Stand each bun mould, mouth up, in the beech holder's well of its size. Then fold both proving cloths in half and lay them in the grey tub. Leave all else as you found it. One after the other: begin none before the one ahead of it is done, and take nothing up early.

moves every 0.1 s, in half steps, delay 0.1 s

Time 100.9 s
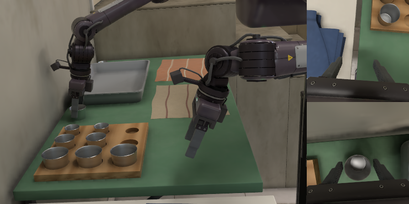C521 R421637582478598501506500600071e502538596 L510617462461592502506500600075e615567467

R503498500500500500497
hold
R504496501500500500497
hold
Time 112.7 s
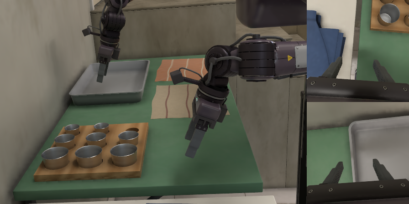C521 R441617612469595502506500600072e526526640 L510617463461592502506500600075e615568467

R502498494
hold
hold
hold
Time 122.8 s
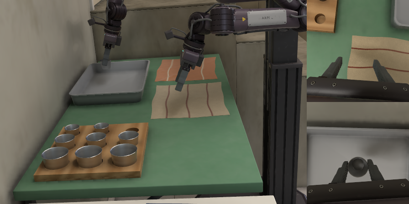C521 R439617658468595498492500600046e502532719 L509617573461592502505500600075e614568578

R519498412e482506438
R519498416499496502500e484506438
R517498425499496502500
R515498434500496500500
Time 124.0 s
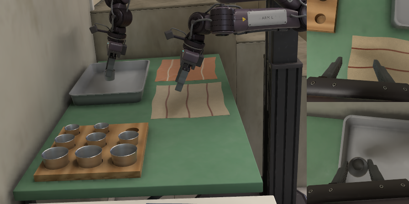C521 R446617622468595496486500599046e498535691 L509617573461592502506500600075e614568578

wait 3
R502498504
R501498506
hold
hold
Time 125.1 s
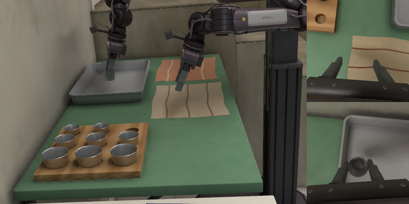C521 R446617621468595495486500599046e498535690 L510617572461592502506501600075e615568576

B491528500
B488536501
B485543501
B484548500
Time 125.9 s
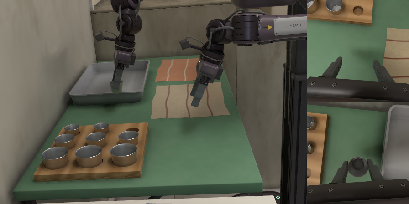C521 R458617579468595495486500599046e509535649 L521617530461592502505500600075e626568536

B481557500
B482555501
B483551501
B485546501
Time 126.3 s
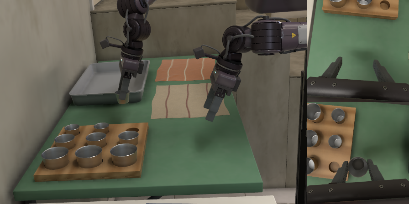C521 R464617553468595496486500599046e516535623 L528617505461592502505500600075e633568511

B486540500
B489533500
B491525500
B494517500
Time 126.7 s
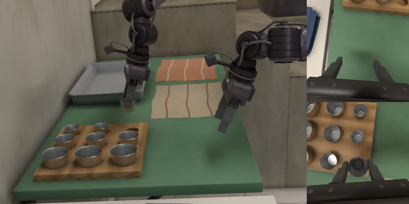C521 R469617538468595496486500599046e520535608 L533617489461592502505500600075e637568495

B497509500
hold
hold
hold
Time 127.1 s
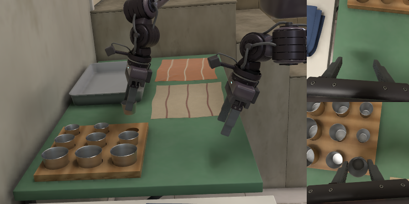C521 R469617536468595495486500599046e521535606 L533617487461592502505500600075e638568493

hold
hold
hold
hold
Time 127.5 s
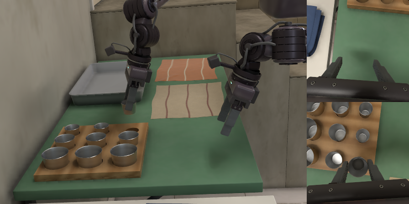C521 R469617536468595495486500599046e521535605 L533617487461592502505500600075e638568493

hold
hold
R503506502
R503514502
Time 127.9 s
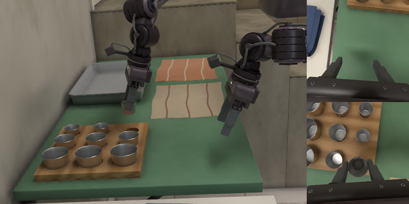C521 R469617536468595495486500599046e521535605 L533617487461592502505500600075e638568493

R502524504
R502530504
R504536505
R504534505
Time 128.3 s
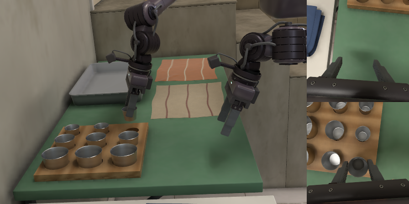C521 R469625536468595495486500599046e522538605 L533617487461592502505500600075e638568493

R504530505
R502524504
R502516504
R503510502
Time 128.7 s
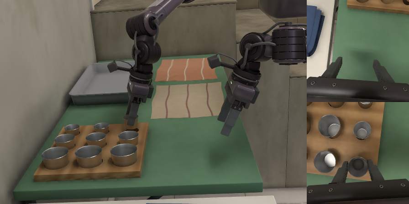C521 R470630537468595495486500599046e523541604 L533617487461592502505500600075e638568493

R503506502
hold
hold
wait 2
R502502501
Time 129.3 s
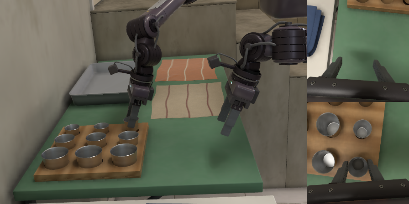C521 R470631537468595495486500599046e523542604 L533617487461592502505500600075e638568493

R502506501
R502510501
R502510501499500502500
R502508501
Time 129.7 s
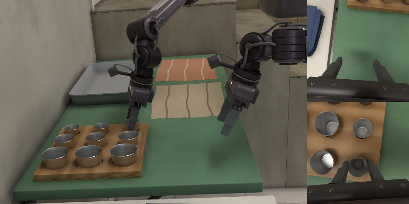C521 R470634537468595495486500599046e524543604 L533617487461592502505500600075e638568493

R503508502
R502508501
R502508501
R502506501
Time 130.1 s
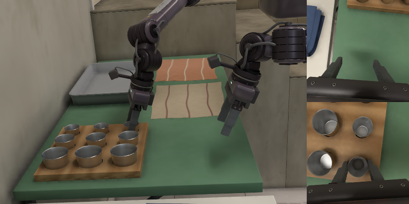C521 R469636537467594495486500599046e524544603 L533617487461592502505500600075e638568493

R504504501
hold
R502498501500500500500
hold
hold
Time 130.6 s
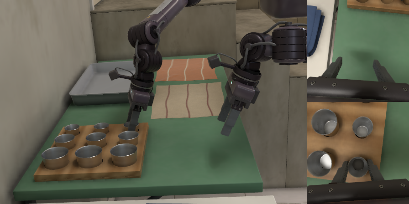C521 R469636537467594495486500599046e524544603 L533617487461592502505500600075e638568493

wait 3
R503498502500500500517
hold
R503498502
hold
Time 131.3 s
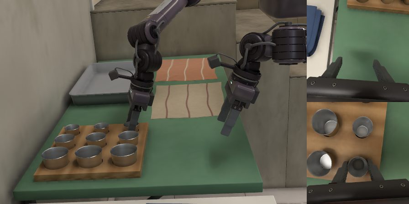C521 R469636537467594495486500599058e524544603 L533617487461592502505500600075e638568493

hold
hold
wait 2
R502492501 L492500507
R502482501 L479500514500500497497
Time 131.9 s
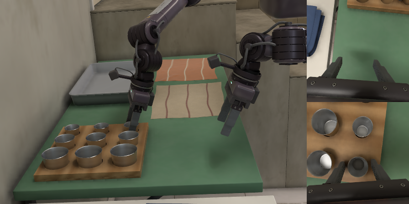C521 R470635537467594495486500599063e524543603 L532617487461592502505500600075e637569493

R502470501 L467500520
R500464503 L460500523500500497500
R502474504 L475500516e447534517
Le470518480
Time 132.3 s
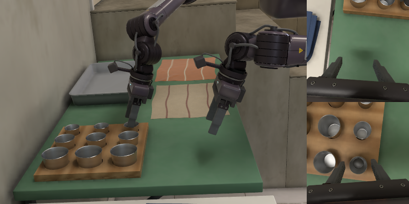C521 R469629537467594495486500599063e523541605 L525617491463593502505500600075e625578498

Le482510461
R504498498 Le484506455
Le484504448
Le483500439
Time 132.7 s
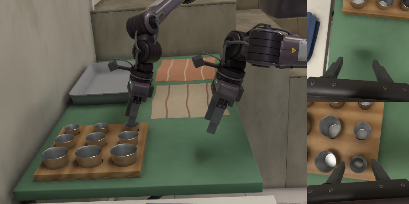C521 R470629537467594495486500599063e523541605 L525617491463593502505500600072e624579491

Le484496432
Le482488408
Le481482415
Le481478423
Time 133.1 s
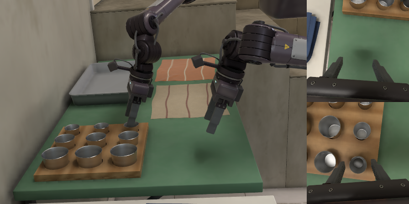C521 R469629537467594495486500599063e523541605 L525617491463593502505500600072e620576471

L503498502500500500500e476474422
Le474470422
L502500501e470466424
Le467462427
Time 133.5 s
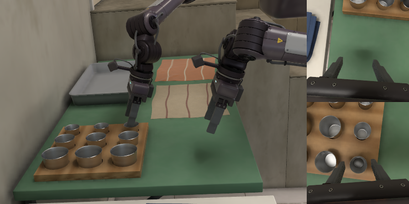C521 R470629537467594495486500599063e523541605 L525617491463593502505500600072e617571457

Le463458429
Le460454434
Le456452439
L503498502e452452444
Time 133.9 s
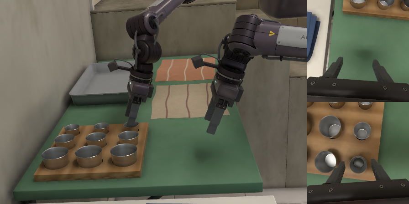C521 R469629537467594495486500599063e523541605 L525617491463593502505500600072e607559438

Le450450450
Le451448455
Le449446461
Le450448467
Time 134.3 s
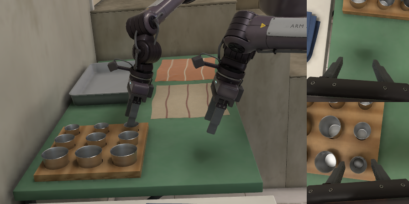C521 R469629537467594495486500599063e523541605 L525617491463593502505500600072e597547428

Le452452474
Le455456481
Le461462485
Le466466489
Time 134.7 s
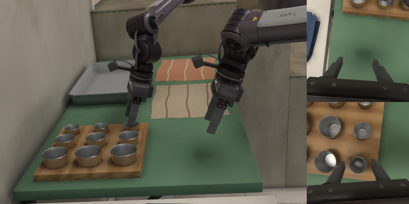C521 R469629537467594495486500599063e523541605 L525617491463593502505500600072e589539424

R503496502 L500500503500500500497e469478494
R502476507 L478500513500500497500e478546516
R502450514500500500497 L448500528501500496500e469610547
R501452538500504497500 L430502540499500494500e439620564
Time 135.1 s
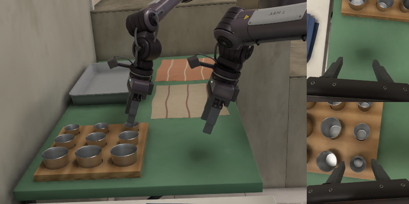C521 R470625537467594495486500599063e523540606 L521617493464593502505500600072e583538423

R499468567499508494500 L422500544498500493500e408582565
R499484584500508493500 L418498545498500493500e394540557
R498492589500508493500 L419498544499500494497e394510550
R501496588500510493496 L421498541499500494497e399490544
